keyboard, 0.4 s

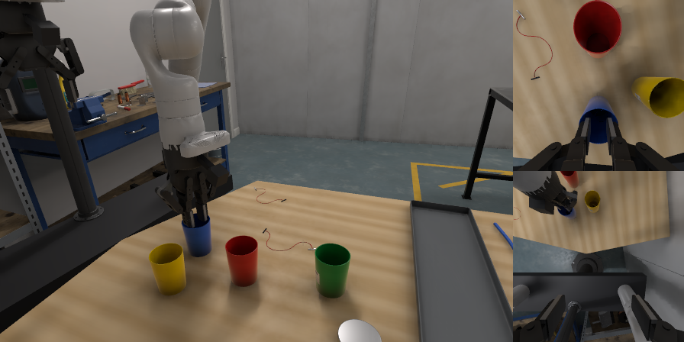R -359 80 515, 0 100 0, -56 0 -83, 85. L -132 301 503, 0 100 0, -67 0 -74, 22. Camera 1241, -2 40 91, 100 5 0

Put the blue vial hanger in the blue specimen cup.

L> r11
